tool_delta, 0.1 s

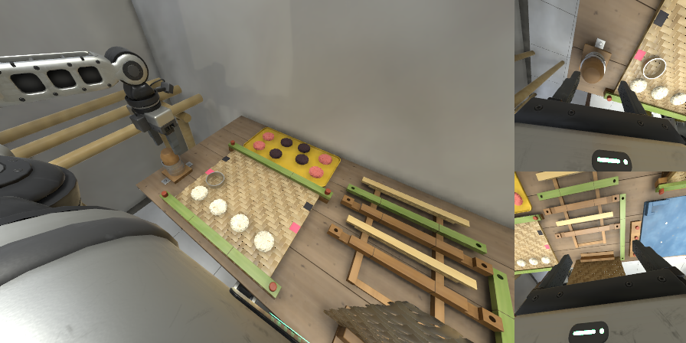R 404 126 78, 0 100 0, 85 0 -52, 110. L -267 330 396, 0 100 1, 86 0 -51, 70. Base. Head 31 49. Camera 1222, 0 75 66, 100 0 0

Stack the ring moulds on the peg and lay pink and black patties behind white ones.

R500500500 L508552506500499497500 B500500500 E500500
